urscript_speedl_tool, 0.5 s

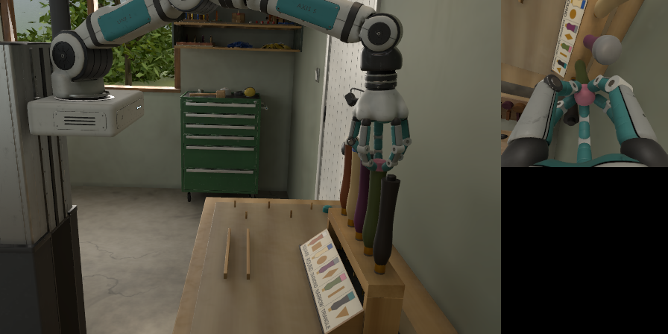R 269 224 854, 10 100 2, 85 -7 -52, 28, tips 0 -21 145, 21 -7 145, 14 18 145, -13 18 145, -20 -6 145. Base. Camera 1418, 1 27 96, 100 -3 0

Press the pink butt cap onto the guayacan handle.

speedl(in_tool([0.000, 0.000, 0.000, 0.00, 0.00, 0.00]), a=5)
rq_move(195)
set_thumb([0.000, -0.062, 0.033])
set_index([0.080, -0.027, 0.053])
set_middle([0.050, 0.067, 0.051])
set_ring([-0.048, 0.067, 0.051])
set_little([-0.077, -0.024, 0.051])
set_base([0.000, 0.000, 0.000])
